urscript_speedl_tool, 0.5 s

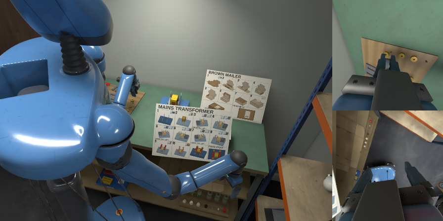R 344 1030 628, 0 100 0, 38 0 -93, 94. L -177 966 1286, 7 96 28, -35 29 -89, 15. Base. Camera 1936, 3 65 76, 100 -4 0

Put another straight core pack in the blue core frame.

speedl(in_tool([0.000, 0.000, 0.000, 0.00, 0.00, 0.00]), a=5) # right
rq_move(0) # right
speedl(in_tool([0.271, -0.072, -0.025, 0.04, 0.16, 1.29]), a=5) # left
rq_move(255) # left
set_base([0.000, 0.000, 0.000])
